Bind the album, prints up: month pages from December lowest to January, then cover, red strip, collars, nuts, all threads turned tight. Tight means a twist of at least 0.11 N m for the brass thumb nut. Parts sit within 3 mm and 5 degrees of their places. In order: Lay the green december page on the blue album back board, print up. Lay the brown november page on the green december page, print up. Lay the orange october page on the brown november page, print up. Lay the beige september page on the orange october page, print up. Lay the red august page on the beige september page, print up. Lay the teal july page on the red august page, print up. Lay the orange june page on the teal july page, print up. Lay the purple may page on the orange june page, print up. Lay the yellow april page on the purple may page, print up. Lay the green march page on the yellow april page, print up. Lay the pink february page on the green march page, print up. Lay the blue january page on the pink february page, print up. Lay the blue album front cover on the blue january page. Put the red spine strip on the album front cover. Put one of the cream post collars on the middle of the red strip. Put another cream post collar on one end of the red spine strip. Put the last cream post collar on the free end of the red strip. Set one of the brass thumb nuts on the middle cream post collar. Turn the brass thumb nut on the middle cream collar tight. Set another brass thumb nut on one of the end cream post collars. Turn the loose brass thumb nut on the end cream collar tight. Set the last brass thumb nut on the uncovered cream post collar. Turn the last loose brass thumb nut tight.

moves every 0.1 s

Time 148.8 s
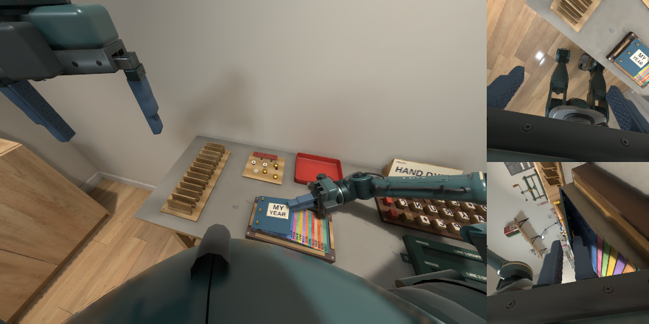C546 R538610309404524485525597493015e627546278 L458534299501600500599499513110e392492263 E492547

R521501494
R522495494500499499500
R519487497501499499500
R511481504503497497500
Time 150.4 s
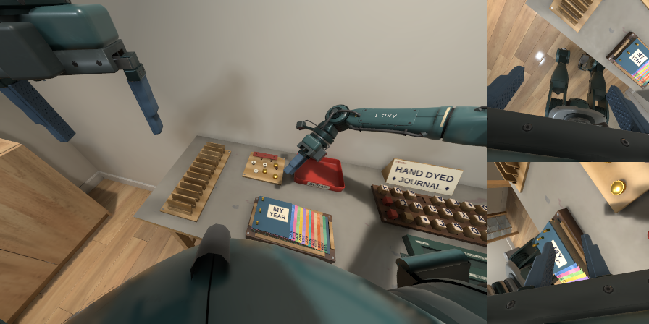C546 R540603338441574468553566554036e614535298 L458534299501600500599499513110e392492263 E492547

R495506525511489489500
R495506526512488489500
R495506527512488489500
R495506526511489489500
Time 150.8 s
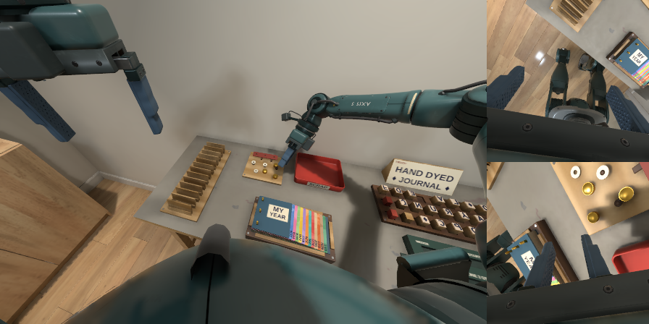C546 R538606349460587473551546573036e603532307 L458534299501600500599499513110e392492263 E492547

R495505526511489490500
R495505527511489490500
R495505528511488489500
R494507529511488489500
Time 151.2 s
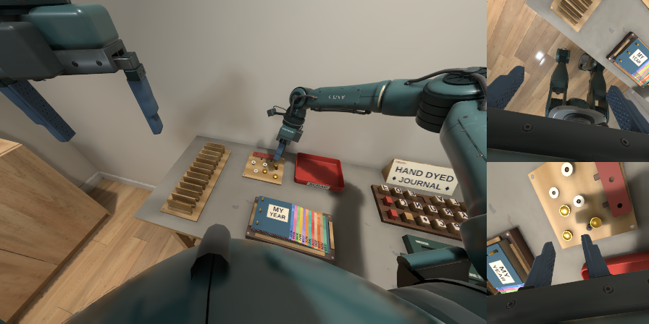C546 R536608361479596482542526587036e591531314 L458534299501600500599499513110e392492263 E492547

R493509531512489490500
R492512533512489490500
R492514535511489490500e461506511
R493515530509491492500
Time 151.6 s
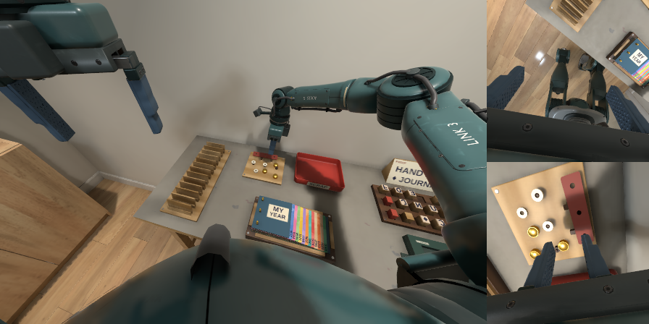C546 R533613376496600495529506595036e576532319 L458534299501600500599499513110e392492263 E492547

R494514522507494494500
R497511511504497497500
R499508504
hold
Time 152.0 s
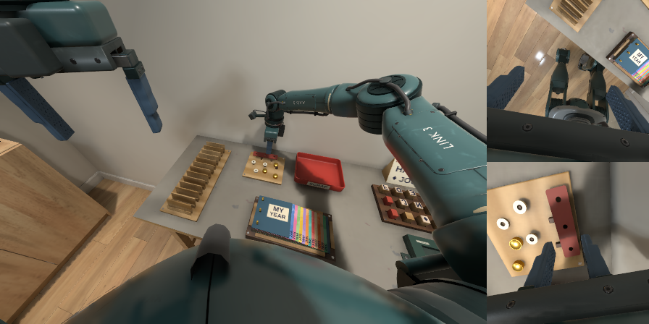C546 R532617380500600500526500597036e569535320 L458534299501600500599499513110e392492263 E492547

R500502500500500500500
hold
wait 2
R500503500
R499507500
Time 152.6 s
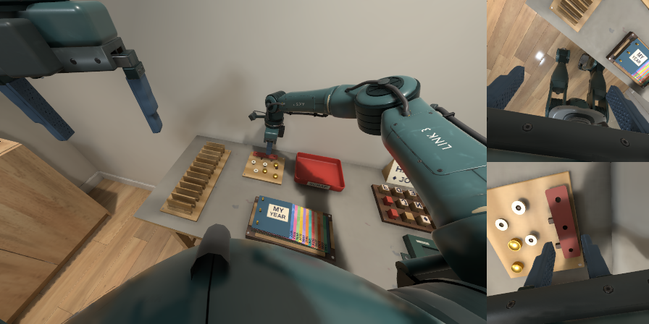C546 R532618380500600500526500597036e568536320 L458534299501600500599499513110e392492263 E492547

R498511500
R498513500
R499514499
R499513500
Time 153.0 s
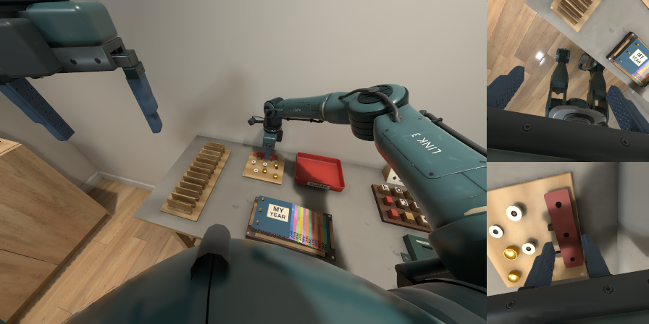C546 R531624380500600500526500597036e567540321 L458534299501600500599499513110e392492263 E492547

R500510500
R500507500
hold
R500501500
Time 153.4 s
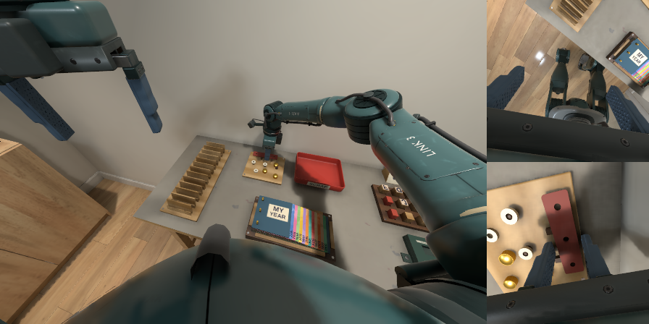C546 R531626380500600500526500597036e566542321 L458534299501600500599499513110e392492263 E492547

R500500500500500500484
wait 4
R500500500500500500491
hold
hold
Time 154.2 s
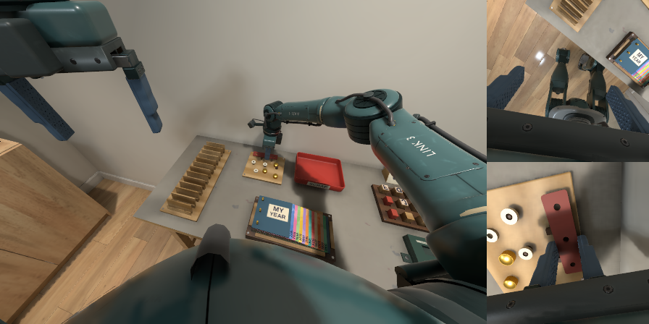C546 R531626380500600500526500597027e566542321 L458534299501600500599499513110e392492263 E492547

R500496500
R499490498500501500500
R498480493500505500500
R496471486500510500500
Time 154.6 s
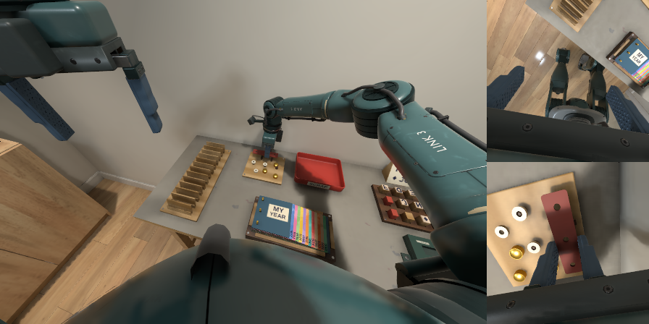C546 R531620378500600500531500595027e568538320 L458534299501600500599499513110e392492263 E492547

R493467476500516500500
R490469466499522500500
R487477459499527500500e518474493
R485484454499531500500e515478493
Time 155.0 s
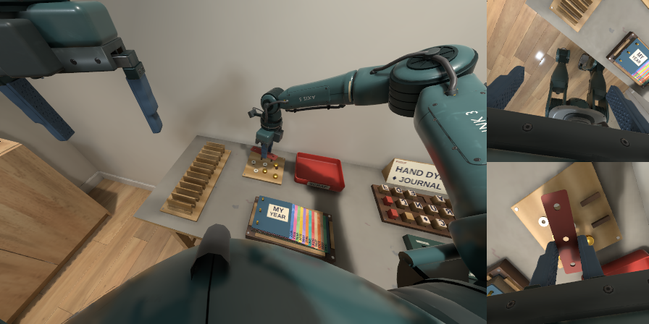C546 R526609363500600500561500579027e576525318 L458534299501600500599499513110e392492263 E492547

R484489451499534500500
R484492449499536500500
R484494449500536500500e503484495
R484494449500536500500e502489496
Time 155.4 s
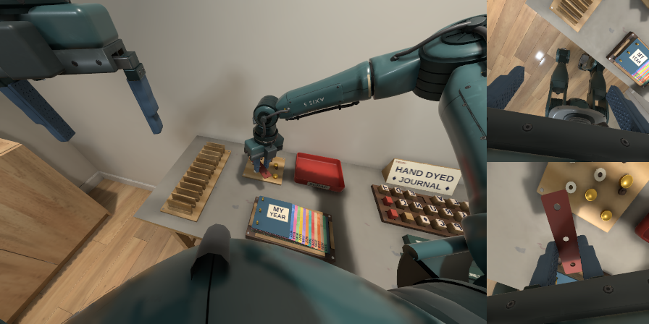C546 R518605341500600501593499538027e579516315 L458534299501600500599499513110e392492263 E492547

R483494449499536501500
R484495449499534501500
R484497450499531500500
R485501452499528500500
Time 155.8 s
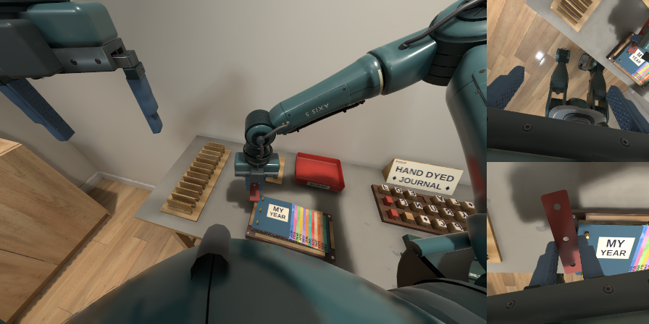C546 R511603319500600500600500490027e576510314 L458534299501600500599499513110e392492263 E492547

R488505462500522500500
R491508473500515500500
R495508485499508500500
R498506494
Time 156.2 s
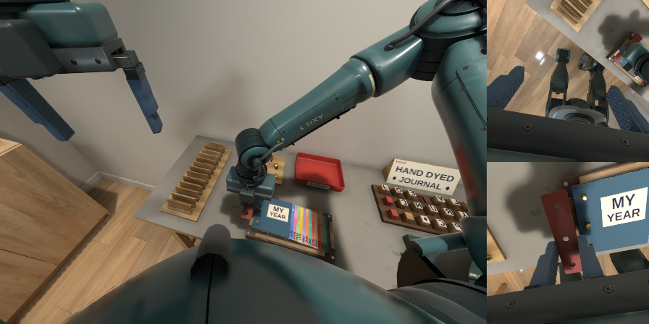C546 R508606309500600500596500472027e569509315 L458534299501600500599499513110e392492263 E492547

R500504499
hold
hold
hold
R503501499500501500500
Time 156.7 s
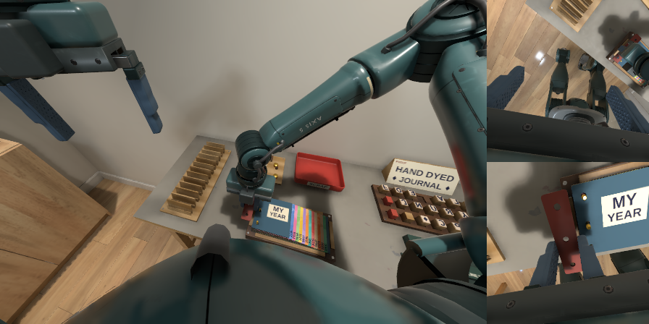C546 R508607309500600500596500472027e569509315 L458534299501600500599499513110e392492263 E492547

R507502498
R511504497
R514506496
R514507496500501500500
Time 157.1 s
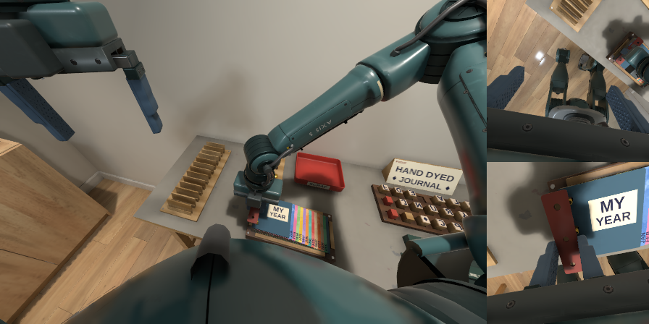C546 R513609307500600500596500471027e572510315 L458534299501600500599499513110e392492263 E492547

R511507496
R506508497e507510502
R502508499e506514504
R501507500
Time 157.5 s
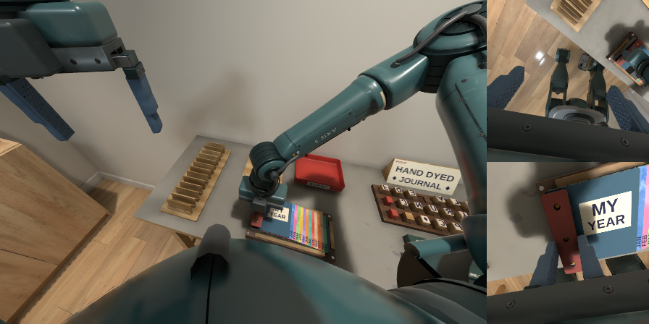C546 R515613307500600500595500470027e575513315 L458534299501600500599499513110e392492263 E492547

R500504501
R500502500
R500501500
hold
hold
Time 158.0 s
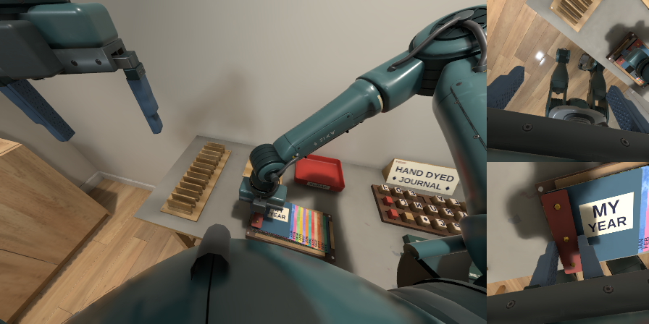C546 R515614307500600500595500470027e575515316 L458534299501600500599499513110e392492263 E492547

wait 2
R500501500
R500503500
R500504499
R500504499
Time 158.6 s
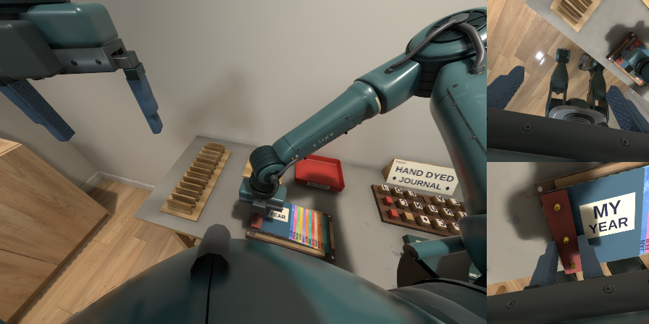C546 R515615307500600500595500470027e575515316 L458534299501600500599499513110e392492263 E492547

R500504499e503508502
R500503500
hold
hold
hold
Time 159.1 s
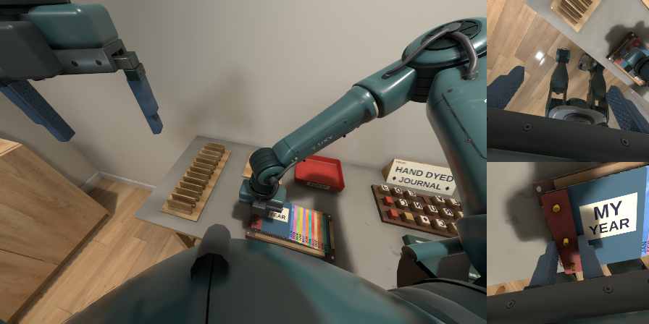C546 R515616307500600500595500470027e575518317 L458534299501600500599499513110e392492263 E492547

R500500500500499500510
R500500500500499500509
hold
hold
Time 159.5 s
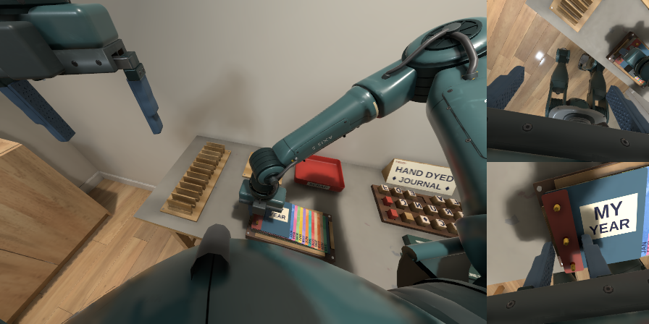C546 R515616306500600500596500471037e575518316 L458534299501600500599499513110e392492263 E492547

R500498500
R500493500
R500489504
R500486512500499500500
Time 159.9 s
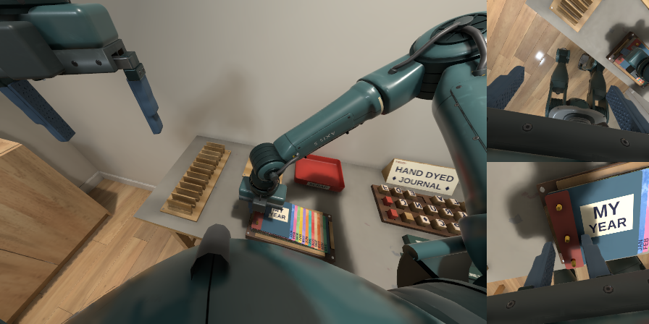C546 R515612308500600500596500471036e576516316 L458534299501600500599499513110e392492263 E492547

R500487524500496500500
R499492537500494500500
R499497546500492500490
R500500550500491500500
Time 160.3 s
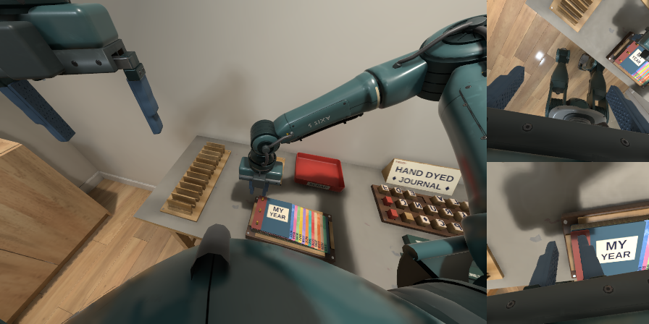C546 R515609324500600499598500481026e579516315 L458534299501600500599499513110e392492263 E492547

R500500552501491500500
R499500553501491500500
R499501553500491500500
R499502552500491500500
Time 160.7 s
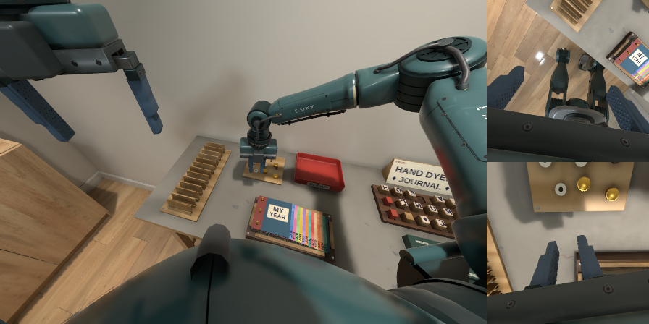C546 R515610347500600499600500494026e577522317 L458534299501600500599499513110e392492263 E492547

R499506551501491500500
R499511549501492500500
R499515542501494500500
R499517531501496500500
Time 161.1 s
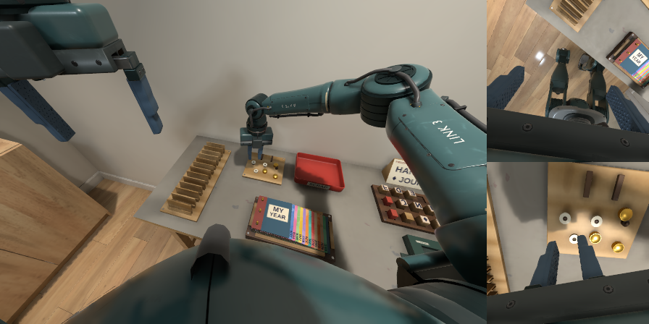C546 R515615367500600499600500504026e568531320 L458534299501600500599499513110e392492263 E492547

R500516519501497500500
R500511509
R499505503
hold
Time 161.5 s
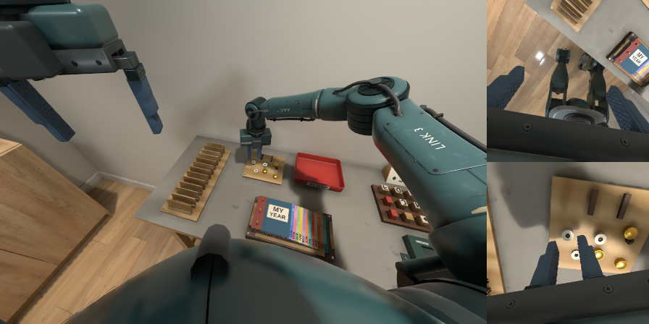C546 R515619370500600500600500506026e564536321 L458534299501600500599499513110e392492263 E492547

R500501500
hold
hold
hold
R500504500
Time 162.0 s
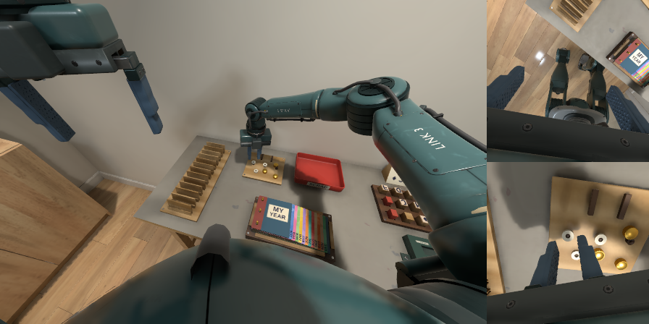C546 R515619370500600500600500506026e564536321 L458534299501600500599499513110e392492263 E492547

R500509501
R500513501
R500515500
R500513500
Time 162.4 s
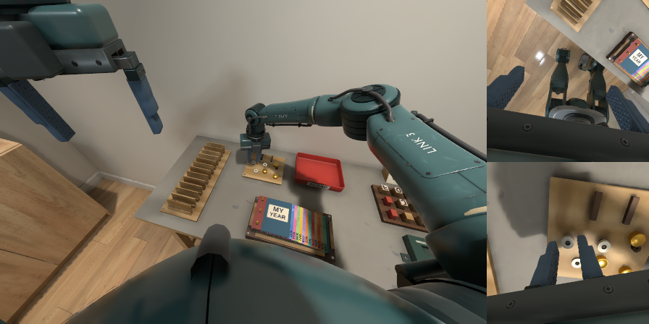C546 R515625370500600500600500506026e563540321 L458534299501600500599499513110e392492263 E492547

R500509500
R500504500
hold
hold
R500500500500500500484
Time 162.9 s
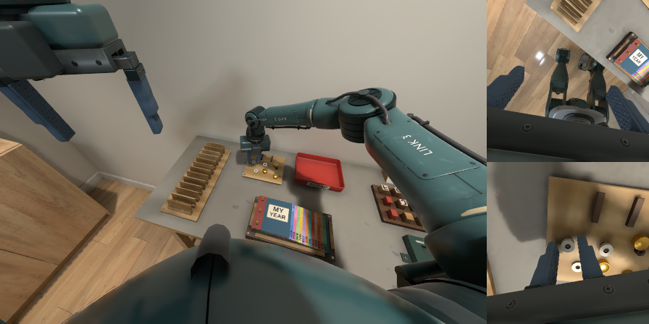C546 R515626370500600500600500506026e562541321 L458534299501600500599499513110e392492263 E492547

hold
hold
hold
hold
R500500500500500500494
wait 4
R500496500
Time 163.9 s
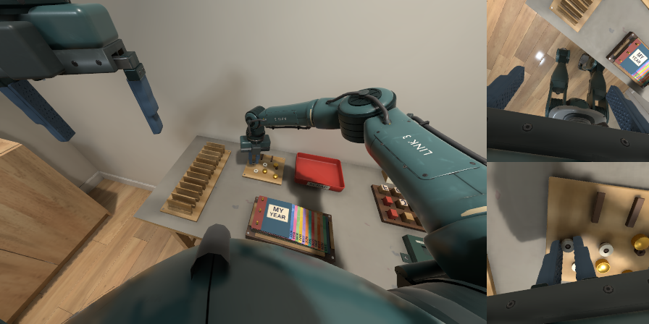C546 R515626370500600500600500506016e562541321 L458534299501600500599499513110e392492263 E492547

R500490498e503490500
R501480493e508481499
R501472485
R501469474
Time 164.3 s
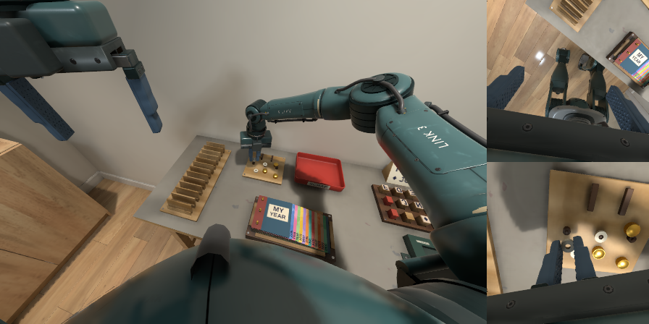C546 R515618367500600500600500506016e566533320 L458534299501600500599499513110e392492263 E492547

R501471463
R502478455
R501484451
R501488448
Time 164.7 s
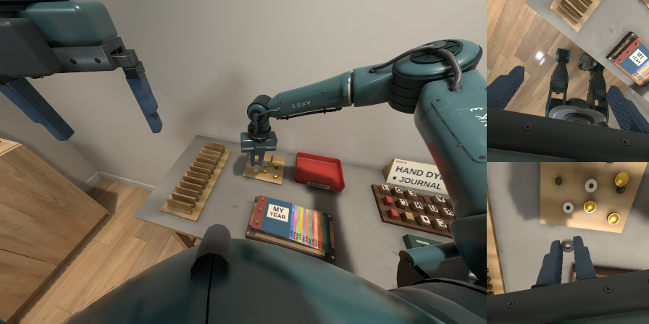C546 R516608349500600501600500506016e576522317 L458534299501600500599499513110e392492263 E492547

R501490447
R502491447e511481492
R502492447
R501495447
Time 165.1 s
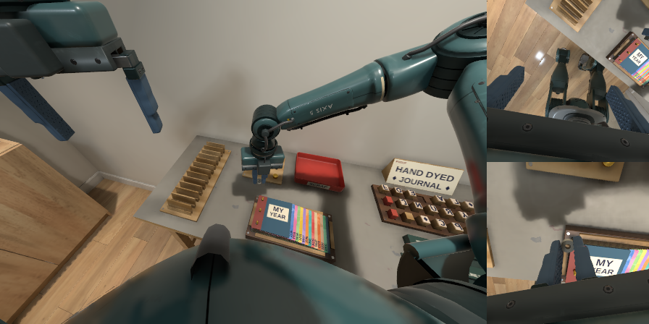C546 R516604326500600501600500506016e581514314 L458534299501600500599499513110e392492263 E492547

R501499449
R501504459
R501508471
R500508484
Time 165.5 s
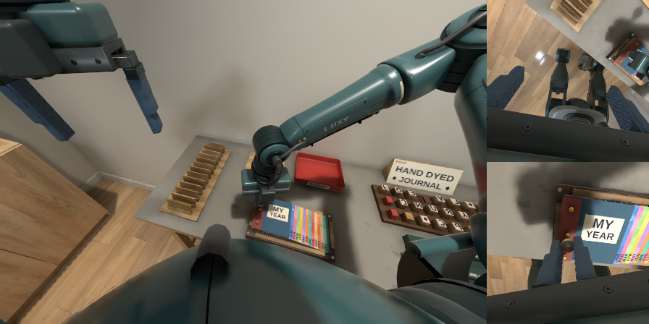C546 R516605308500600501600500506016e581512313 L458534299501600500599499513110e392492263 E492547

R500506494
R500504499
hold
hold
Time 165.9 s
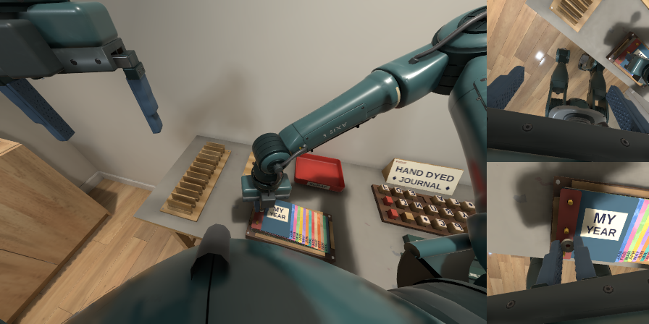C546 R516607307500600500600500506016e580513314 L458534299501600500599499513110e392492263 E492547

hold
R500503503
R500507505
R500510505
R499511505e495505503
